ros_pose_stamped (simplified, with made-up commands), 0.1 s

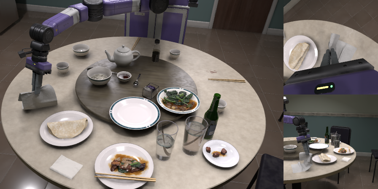R 925 -485 86, 29 -13 -95, -43 -90 0, 6. Camera 1874 44 822, -81 -4 -59, -10 99 6
pose: {position: {x: 0.9253, y: -0.4847, z: 0.0859}, orientation: {x: 0.963, y: -0.218, z: 0.158, w: 0.033}}
gripper: {position: 0.0062}

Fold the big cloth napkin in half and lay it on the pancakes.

pose: {position: {x: 0.9329, y: -0.4801, z: 0.0790}, orientation: {x: 0.973, y: -0.158, z: 0.164, w: 0.027}}
gripper: {position: 0.0053}
